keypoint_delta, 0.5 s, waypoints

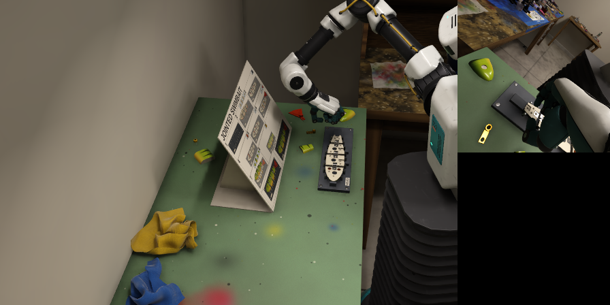R 263 1149 1558, 4 100 4, 100 -4 -6, 12, tips 18 28 106, 18 66 108, 6 43 74, -10 40 66, -22 39 60. Base. Camera 1226, -3 63 78, 100 5 0

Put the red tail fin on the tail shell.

R455509597483497518488496545t500500500i500500500m500500500r500500499l500500499 B500500500
